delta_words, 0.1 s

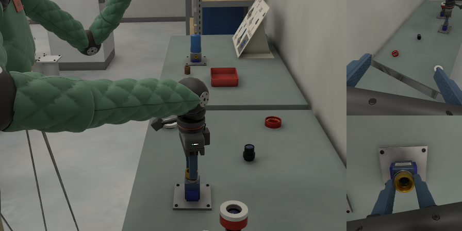R 30 585 928, 0 100 0, -13 0 99, 33. L -7 211 1644, 49 49 -72, -86 38 -33, 110. Camera 672, -1 42 91, 100 3 0

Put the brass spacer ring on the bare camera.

R down 3 tipaway 0 close 10 L right 0 tipaway 0
